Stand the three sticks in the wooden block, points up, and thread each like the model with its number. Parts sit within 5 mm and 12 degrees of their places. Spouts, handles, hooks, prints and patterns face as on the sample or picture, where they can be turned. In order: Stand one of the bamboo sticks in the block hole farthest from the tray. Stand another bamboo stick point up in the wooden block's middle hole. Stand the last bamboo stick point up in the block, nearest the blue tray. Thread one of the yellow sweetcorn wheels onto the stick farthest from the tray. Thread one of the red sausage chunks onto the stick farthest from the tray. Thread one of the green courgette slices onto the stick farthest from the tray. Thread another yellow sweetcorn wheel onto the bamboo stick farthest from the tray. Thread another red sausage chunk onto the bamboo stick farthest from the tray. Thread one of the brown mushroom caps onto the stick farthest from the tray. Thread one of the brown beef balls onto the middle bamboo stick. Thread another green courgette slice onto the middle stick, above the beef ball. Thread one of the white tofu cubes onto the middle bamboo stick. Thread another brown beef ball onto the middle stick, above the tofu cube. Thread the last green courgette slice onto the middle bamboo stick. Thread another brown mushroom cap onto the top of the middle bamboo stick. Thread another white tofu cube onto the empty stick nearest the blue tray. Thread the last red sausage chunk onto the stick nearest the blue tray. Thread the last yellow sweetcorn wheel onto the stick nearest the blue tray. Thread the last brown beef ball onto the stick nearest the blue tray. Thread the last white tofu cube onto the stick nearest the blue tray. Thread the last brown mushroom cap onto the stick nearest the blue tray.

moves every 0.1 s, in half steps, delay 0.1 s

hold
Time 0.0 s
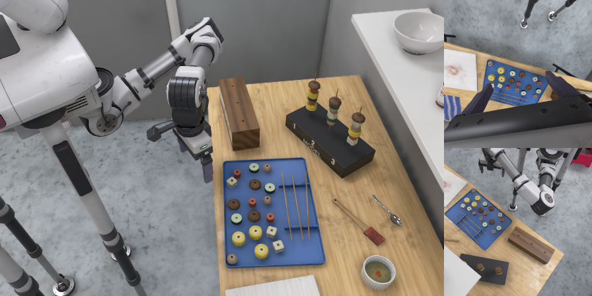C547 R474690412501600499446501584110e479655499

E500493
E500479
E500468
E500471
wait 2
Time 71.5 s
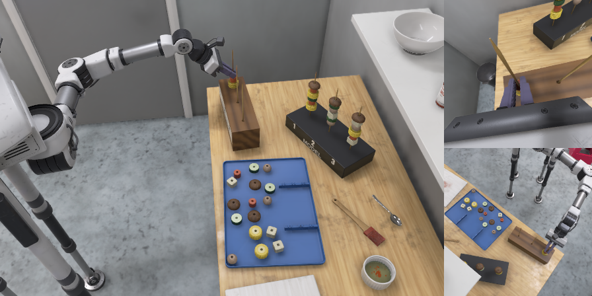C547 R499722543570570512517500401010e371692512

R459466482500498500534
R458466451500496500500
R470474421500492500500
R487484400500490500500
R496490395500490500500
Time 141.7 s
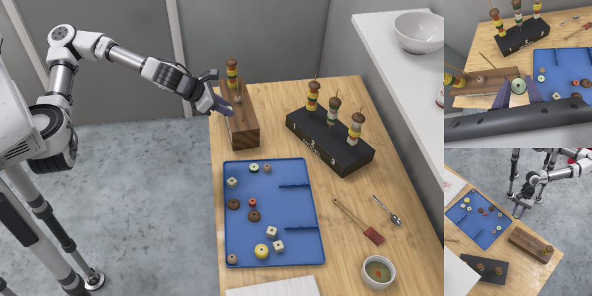C547 R495702484569570518525500403031e371661509

R496440597500510500500
R494442595500508500500
R495450580502506500500
R497462560502506500500
R499478535
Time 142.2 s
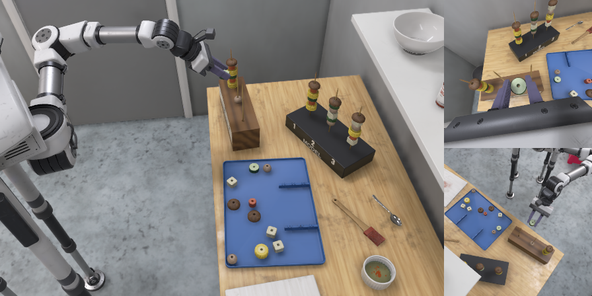C547 R494687506570570513518500402031e364663509

hold
hold
hold
hold
R515502517500500500497
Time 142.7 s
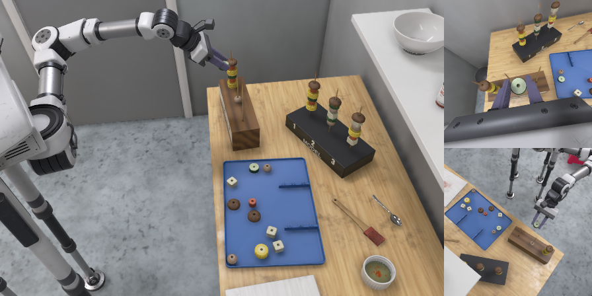C547 R494686509570570512517500401031e364663509

R532504535
R546506546
R546506546
R534514535500500498497
R520524522
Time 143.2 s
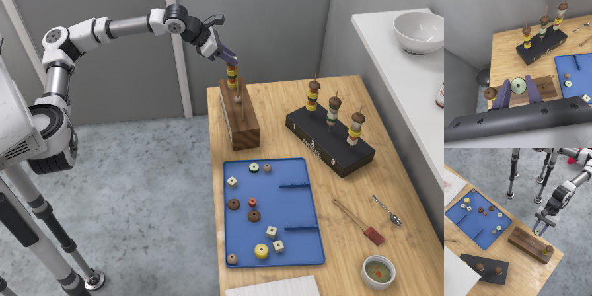C547 R503687518570570512516500401030e374665511

R508530510
R504530503
R500532500
R500530500
R500520500
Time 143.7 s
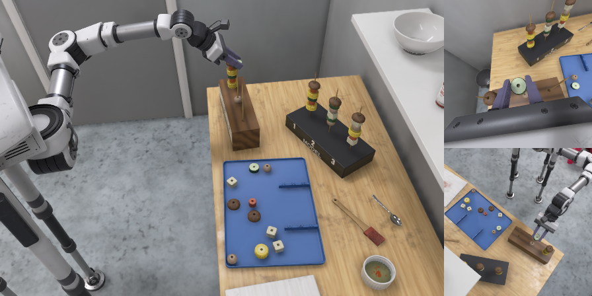C547 R504694520571570512516500401030e374669511

hold
hold
hold
R498530500
R498560500
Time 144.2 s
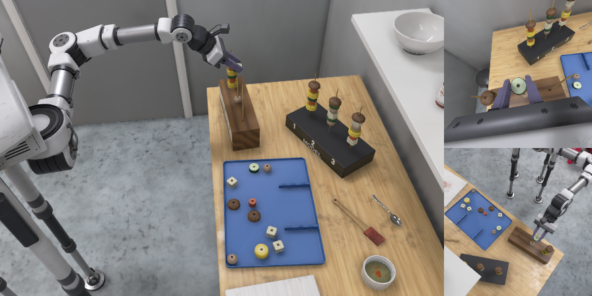C547 R504697520571570512516500401030e374670512

R498588500
R498598498
R496598497
R496588497
R500566500
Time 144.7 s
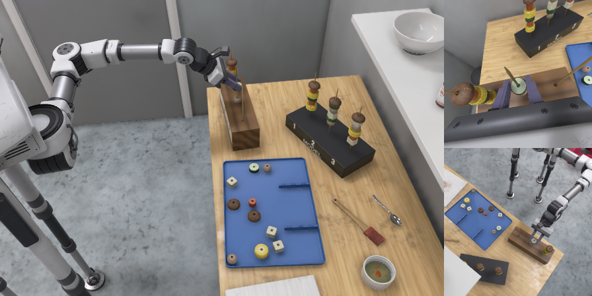C547 R504719520571570512517500401030e372681513

R502546500500500502500
R502526500
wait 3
R500500500500500500515
hold
hold
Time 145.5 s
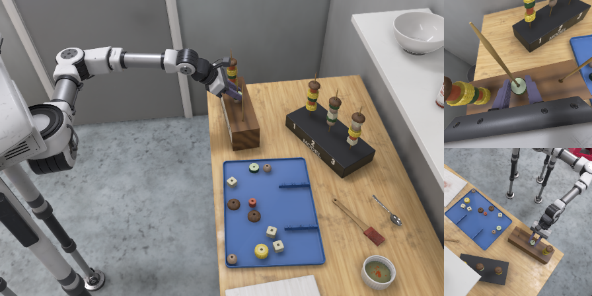C547 R504725520570570512517500401030e372684513

hold
hold
hold
hold
hold
